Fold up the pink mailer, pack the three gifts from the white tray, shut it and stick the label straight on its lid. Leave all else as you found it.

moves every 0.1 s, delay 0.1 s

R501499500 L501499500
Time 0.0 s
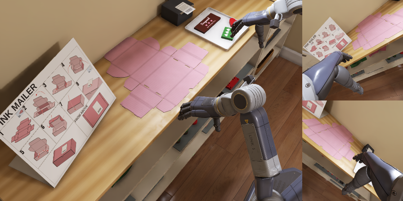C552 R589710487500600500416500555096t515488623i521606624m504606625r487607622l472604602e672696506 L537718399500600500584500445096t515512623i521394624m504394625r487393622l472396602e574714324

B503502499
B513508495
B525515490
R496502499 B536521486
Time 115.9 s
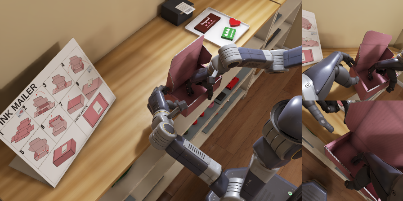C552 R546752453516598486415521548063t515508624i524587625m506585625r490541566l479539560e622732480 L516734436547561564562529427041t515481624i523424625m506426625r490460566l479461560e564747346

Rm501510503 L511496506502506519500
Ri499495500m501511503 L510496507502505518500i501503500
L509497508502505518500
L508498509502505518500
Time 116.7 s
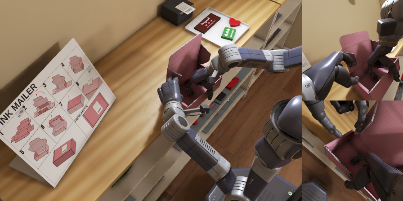C552 R546752453516598486415521549062t515508624i523585626m507585625r490541566l479539560e622732480 L521732443517575564525560424039t515481624i524428626m506427625r490460566l479461560e567748348

L500501517502505518500
Ri500497500 L497501519502505518500m501497500
L494501519502504516500
L496501512501502510500m501496500
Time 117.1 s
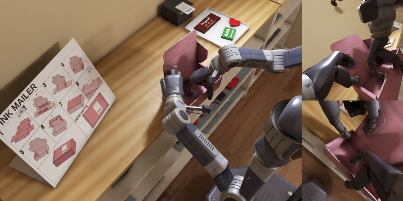C552 R546752453516598486415521549062t515508624i524585626m507585625r490541566l479539560e622732480 L519732450502575566503566425039t515481624i524425625m506428625r490460566l479461560e562746348

Rm500512504
Lm500497501
Lm500497501
Ri500500499
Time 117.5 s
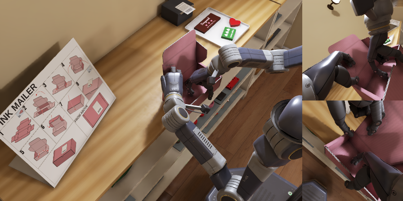C552 R546752453516598486415521549061t515508624i524582626m507586625r490541566l479539560e622732480 L519732451500575566501566425040t515481624i524425625m507426625r490460566l479461560e562746348

Ri500502500 L499500501m500497501
Ri500503500
hold
hold
Rm499511504 L501500497499500499500
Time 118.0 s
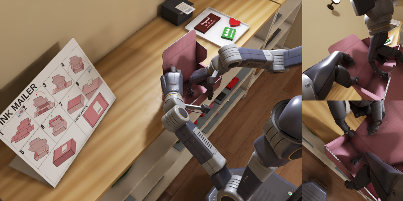C552 R546752453517598486415521548062t515508624i524584626m507586625r490541566l479539560e622732480 L519732451500575566501566425041t515481624i524425625m507425625r490460566l479461560e562746348

Ri500501500 L505497483493500496500m499498501e498498493
L508495470486500494500
L509494467484499492500
Ri501502500 L507493471484497491500
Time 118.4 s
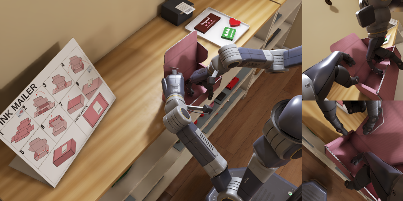C552 R546752453517598486415521548062t515508624i523585625m506586625r490541566l479539560e622732480 L521730442504583556505556417041t515481624i524425625m506424626r490460566l479461560e560745345

L503492477484495490500m500501499
Rm500511504 L501492482485493490500m500502499
L499493485486492490500
L499493487487493491500
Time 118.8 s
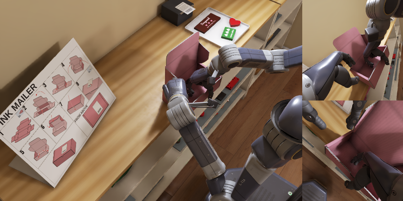C552 R546752453517598486415521548062t515508624i524585625m506586625r490541566l479539560e622732480 L523727431513592537519534408041t515481624i524425625m506425625r490460566l479461560e550740341

L499496493492496495500
hold
hold
R504510498t500503501i500500499m500504502 L495503500502499492500t500505500i500495500m500495500
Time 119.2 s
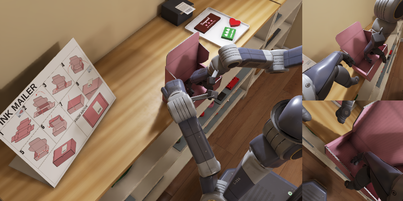C552 R546752453517598486415521548062t515508624i524585625m506586625r490541566l479539560e622732480 L522726428517594529526524406041t515481624i524425625m506425625r490460566l479461560e546738340

R502501499t500501501m500503502 L489506499503498485500t500514500i500487500m500487500
R502491498t500501500i500499500m500502502 L487507498504497482500t500521500i500479500m500479500
R504479497497501498500m500501502 L488507497504497482500t501522500i499479500m500476500
R506468495499503503500m500498500 L490507496504497483500t500519498i499485499m500482499
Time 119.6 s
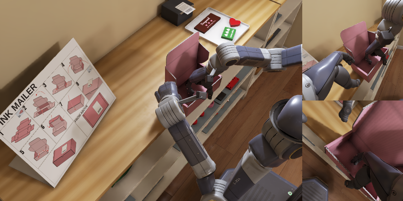C552 R546749452521596484416527548062t515510624i524585625m506589627r490541566l479539560e618729480 L518728428536587534534521409075t515498625i524407626m506408626r490460566l479461560e547739341

R510465494500504505500m500496498e492490505 L491508497505496484500m500490499
R518468501502504506500e500493508 L491510498506495484500i500495499
R526473510505504507500 L491512498506495484500
R533480517506502506500 L491513499506495484500
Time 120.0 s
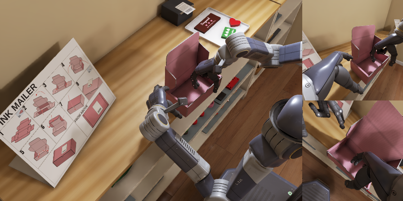C552 R552735452512598485417518553060t515510624i524585625m506584625r490541566l479539560e619727483 L514732427555572543545518413096t515512623i523395624m506394625r490460566l479461560e550741342

R538486521507501505500e527503513 L492513499506494484500
R540489522508501505500e533496522 L493513499506494484500
R539489524507502504500e537490526 L493513498506493485500
R533493532505505503500e543485526 L494514499506493485500
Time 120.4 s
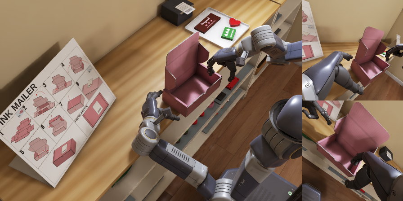C552 R567728462503600496418505557060t515510624i524585625m506584625r490541566l479539560e633726491 L511737427566552554556514419096t515513623i524394624m506394625r490460566l479461560e555743344

R527497540503509501500e549480527 L494514499507493485500
R524499544501510500500e553476523 L493514499507493485500
R524499544501510501500e555475516 L494513499506494486500
R525499544501511501500e552485505 L497508499504496491500
